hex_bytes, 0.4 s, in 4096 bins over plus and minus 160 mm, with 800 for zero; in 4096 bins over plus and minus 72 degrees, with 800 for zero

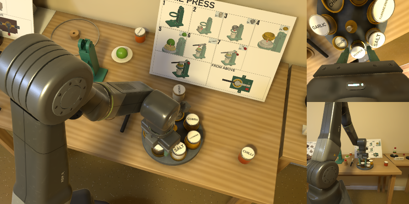R 17 899 363, 0 100 0, 70 0 -71, 55. Base. Camera 957, 0 87 50, 100 0 0

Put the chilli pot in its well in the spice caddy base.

8038057AF8008008008DE800800800
